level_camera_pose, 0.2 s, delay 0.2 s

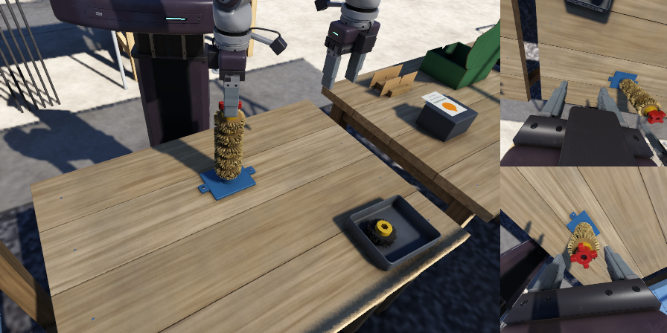R -15 396 591, 0 100 0, 7 0 -100, 74. L 225 359 644, 1 100 0, -86 0 -52, 60. Base. Camera 1414, 5 71 70, 100 -7 0
R496599398500600500507500400074 L556590411501600500414500448060 B500500500

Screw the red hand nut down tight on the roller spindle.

R487586396500600500507500400083
